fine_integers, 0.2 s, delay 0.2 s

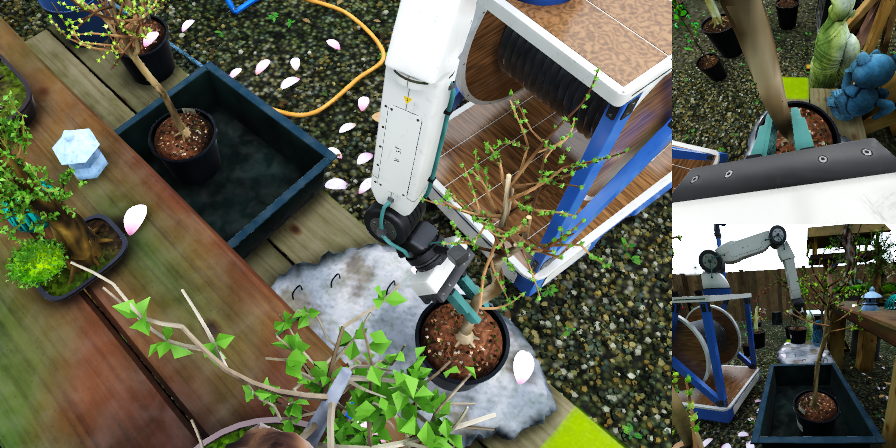R 687 340 310, -19 77 -61, 93 34 13, 21. Camera 1059 548 1276, -25 -44 -86, -81 58 -6
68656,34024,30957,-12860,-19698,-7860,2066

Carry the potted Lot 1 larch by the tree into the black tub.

70188,30114,32905,-13731,-19221,-8380,1460
